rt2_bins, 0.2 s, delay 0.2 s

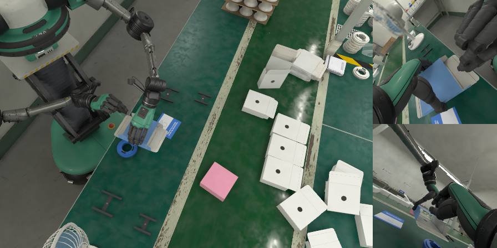R 422 76 129, 87 32 -38, 35 13 93, 0, tips 15 36 124, 16 57 125, 6 43 74, -9 40 66, -21 39 59. L 517 70 88, 1 -4 -100, -24 97 -4, 96, tips 15 17 119, 21 -110 121, 4 -109 123, -13 -109 120, -28 -103 103. Base. Camera 968 -223 1039, -30 41 -86, 74 67 6

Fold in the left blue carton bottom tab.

0 128 128 128 128 128 128 255 128 128 128 128 128 128 128 128 128 128 128 128 128 128 128 128 128 128 128 128 128 0 128 128 128 128 128 128 128 128 128 128 128 128 128 128 128 115 162 128
